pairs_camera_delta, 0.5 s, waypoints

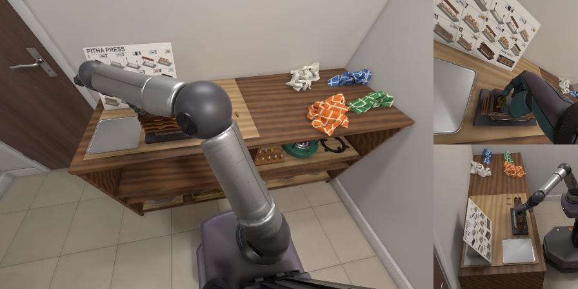R -315 -148 652, -1 60 80, 16 -79 59, 8, tips 9 30 124, 17 62 125, 7 44 72, -10 41 64, -21 40 58. Base. Camera 600, 0 -61 -80

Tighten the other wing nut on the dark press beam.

position x=+1 y=+0 z=+0 rotation rx=-0.1 ry=+13.3 rz=+16.9 grip=+1 thumb thumb_x=+6 thumb_y=+0 thumb_z=+1 index index_x=-2 index_y=+1 index_z=+0 middle middle_x=+0 middle_y=+0 middle_z=+0 ring ring_x=+0 ring_y=+0 ring_z=+1 little little_x=+0 little_y=+0 little_z=+1 | base forward=+0 left=+0 turn_left=+0.0
